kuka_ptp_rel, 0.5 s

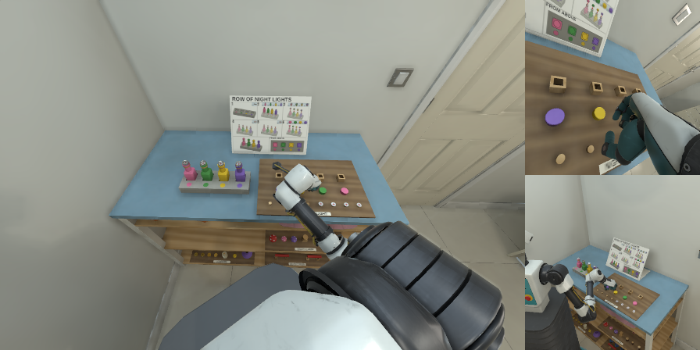R joints -8 24 118 -12 -98 73, 341 -417 71, 0 0 -100, 34 -94 0, 12, tips 18 27 107, 17 66 108, 6 44 74, -10 40 66, -21 39 59. Torso joints 440. Base. Head -32 49. Camera 57 -45 680, 56 -34 -76, -52 -85 0

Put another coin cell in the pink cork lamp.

PTP_REL {A1 -18.12, A2 17.49, A3 1.12, A4 11.77, A5 8.44, A6 23.84}
GRIP(12.5)
